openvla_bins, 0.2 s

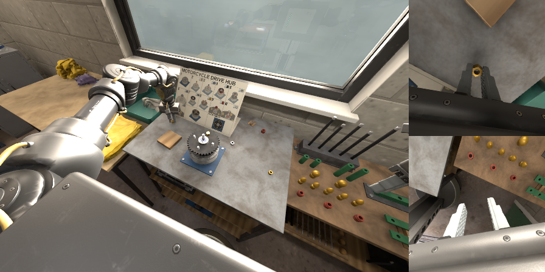R 477 132 358, 0 66 75, 98 -14 12, 39. L -200 -97 853, -1 66 75, -100 -8 6, 16. Base. Head 22 49. Camera 607, 0 -66 -75

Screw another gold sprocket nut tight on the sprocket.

128 128 128 128 128 128 90 134 131 103 128 109 106 0 128 128 128 128 128
